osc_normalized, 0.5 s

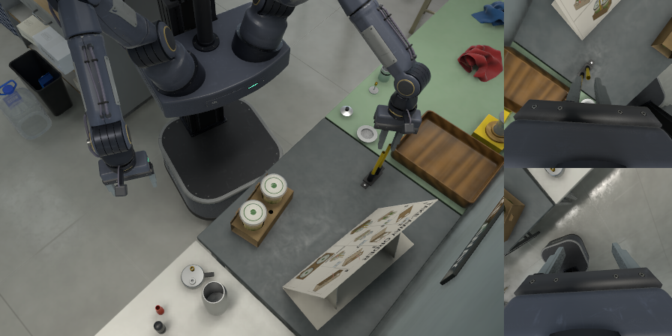R 384 -411 900, 0 0 -100, -26 -97 0, 90. L 596 249 875, 16 -13 -98, -63 -78 0, 24. Base. Camera 981 -414 1911, -43 25 -87, 50 87 1

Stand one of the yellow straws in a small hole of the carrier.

[0.000, 0.000, 0.000, 0.000, 0.000, 0.000, -0.64, 0.008, -0.017, -0.171, -0.002, 0.000, -0.005, 0.56, 0.000, 0.000, 0.000]
